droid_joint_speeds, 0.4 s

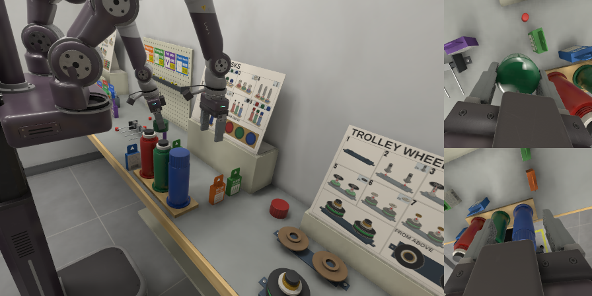R joints 20 35 -2 122 6 24 -18, 399 -302 270, 3 3 -100, -13 -99 -4, 78. L joints -24 10 68 83 -9 3 10, 400 37 177, 25 -10 -96, -39 -92 0, 63. Torso joints 860. Base. Camera -95 -855 598, 63 63 -46, 74 -66 10

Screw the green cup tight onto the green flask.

[0.00, 0.01, 0.00, -0.02, -0.14, 0.06, 0.16, 0.17, 0.00, 0.00, 0.00, 0.00, 0.00, 0.00, 0.00, 0.44, 0.000, 0.000, 0.000, 0.000]
